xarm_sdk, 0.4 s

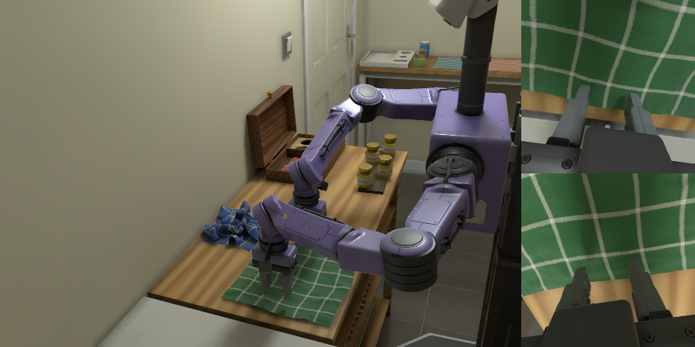R 420 182 849, 0 0 -100, 100 -5 0, 46. L 433 396 848, 0 0 -100, -100 6 0, 43. Base. Camera 77 1286 1642, 35 -82 -45, -93 -36 -7
right.set_servo_cartesian([419.8, 181.7, 848.9, -179.9, 0.0, 87.0])
right.set_gripper_position(414)
left.set_servo_cartesian([433.0, 395.9, 848.3, 179.9, 0.0, -93.3])
left.set_gripper_position(388)
base.move(0.0, 0.0, 0.0)

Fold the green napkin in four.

right.set_servo_cartesian([420.4, 182.2, 819.4, -180.0, -0.5, 86.5])
left.set_servo_cartesian([434.3, 395.3, 819.2, 179.9, 0.0, -93.3])
